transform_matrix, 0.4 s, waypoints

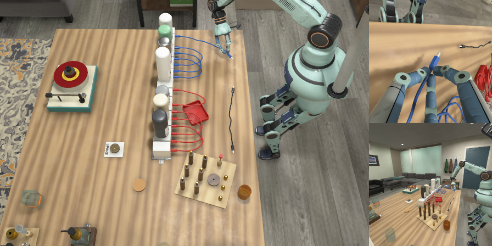R 377 -164 69, -25 62 -75, 66 67 34, 6, tips 0 -9 148, 12 7 147, -9 7 150. Base. Camera 608 1108 1469, 0 -50 -87, -100 0 0
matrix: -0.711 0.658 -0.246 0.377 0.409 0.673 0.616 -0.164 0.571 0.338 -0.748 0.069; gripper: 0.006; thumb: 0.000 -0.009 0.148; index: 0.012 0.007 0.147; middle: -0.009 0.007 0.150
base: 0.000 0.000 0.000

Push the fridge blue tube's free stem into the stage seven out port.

matrix: -0.710 0.659 -0.249 0.377 0.407 0.672 0.618 -0.164 0.575 0.338 -0.745 0.082; gripper: 0.055; thumb: 0.000 0.030 0.115; index: -0.030 -0.018 0.104; middle: 0.037 -0.022 0.095
